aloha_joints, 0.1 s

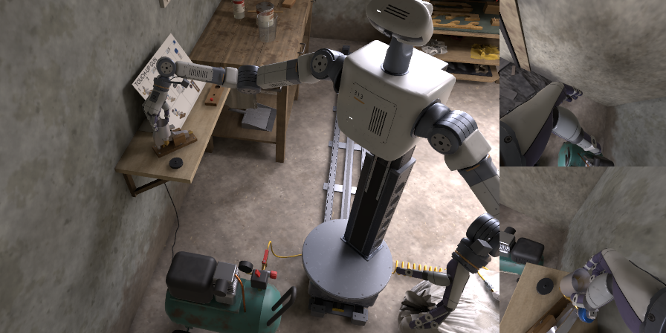R joints 31 56 12 62 66 -84 -46, 530 -635 207, -1 -1 -100, 95 31 -1, 29, tips 15 16 124, 15 77 126, 6 44 69, -10 41 61, -21 39 55. L joints -4 55 33 125 -118 82 -73, 492 411 352, 61 -64 -47, -45 -76 46, 96, tips 15 12 123, 21 -106 124, 4 -106 125, -13 -107 122, -28 -104 102. Torso joints 812. Base. Camera 984 483 1215, -42 -53 -74, -76 65 -3
[-0.065, 0.967, 0.572, 2.189, -2.059, 1.428, -1.279, 1.00, 0.015, 0.012, 0.123, 0.021, -0.106, 0.124, 0.004, -0.106, 0.125, -0.013, -0.107, 0.122, -0.028, -0.104, 0.102, 0.532, 0.975, 0.204, 1.075, 1.153, -1.474, -0.806, 0.31, 0.015, 0.016, 0.124, 0.015, 0.077, 0.126, 0.006, 0.044, 0.069, -0.010, 0.041, 0.061, -0.021, 0.039, 0.055, 0.812, 0.000, 0.000, 0.000]

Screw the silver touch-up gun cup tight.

[-0.064, 0.967, 0.570, 2.190, -2.061, 1.427, -1.277, 1.00, 0.015, 0.012, 0.123, 0.021, -0.106, 0.124, 0.004, -0.106, 0.125, -0.013, -0.107, 0.122, -0.028, -0.104, 0.102, 0.354, 0.938, 0.291, 1.343, 0.861, -1.365, -0.170, 0.15, 0.016, 0.030, 0.122, 0.016, 0.063, 0.124, 0.006, 0.044, 0.066, -0.010, 0.041, 0.058, -0.021, 0.039, 0.053, 0.812, 0.000, 0.000, 0.000]
